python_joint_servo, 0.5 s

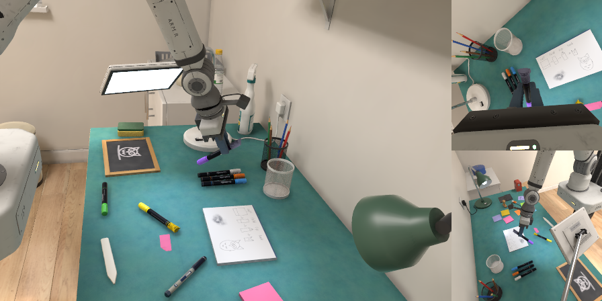R joints -19 38 114 38 2 7, 607 190 196, 41 16 -90, -36 -87 -32, 14. Torso joints 597. Camera 335 -633 647, 28 84 -47, 96 -27 9
arm.servo_j([-0.326, 0.669, 1.992, 0.662, 0.037, 0.117])
arm.gripper.move(0.014)
torso.move(0.597)

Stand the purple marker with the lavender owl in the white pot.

arm.servo_j([-0.374, 0.722, 1.918, 0.645, -0.245, -0.078])
arm.gripper.move(0.000)
